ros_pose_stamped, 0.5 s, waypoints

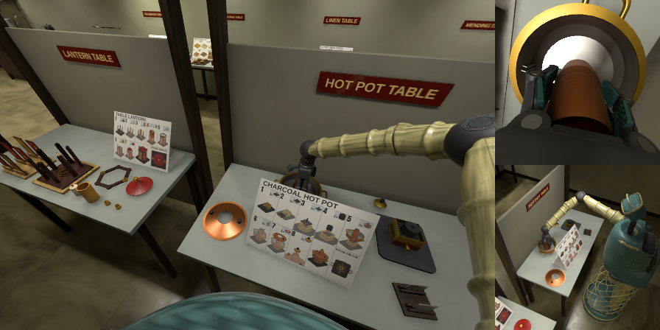R 829 -45 81, -1 0 -100, 100 -1 -1, 74. Base. Camera 130 24 811, 71 22 -67, 29 -96 0
pose: {position: {x: 0.8292, y: -0.0454, z: 0.0812}, orientation: {x: -0.711, y: -0.704, z: 0.003, w: 0.001}}
gripper: {position: 0.0738}
base: {forward: 0.0000, left: 0.0000, turn_left: 0.000}

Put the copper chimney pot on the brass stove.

pose: {position: {x: 0.8164, y: -0.1029, z: 0.1515}, orientation: {x: -0.711, y: -0.703, z: 0.003, w: 0.000}}
gripper: {position: 0.0619}
